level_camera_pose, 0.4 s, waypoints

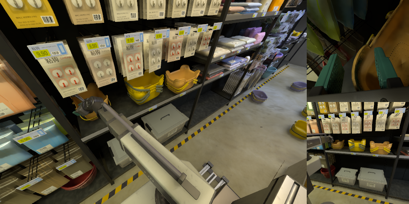R -473 513 521, -83 51 22, 15 -18 97, 49. Base. Head -34 41. Camera 1587, 0 65 76, 100 0 0
R382628380417551522515482597049 B500500500 E500500

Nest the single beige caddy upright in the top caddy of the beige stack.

R382629380418553522515482597009 B500501500
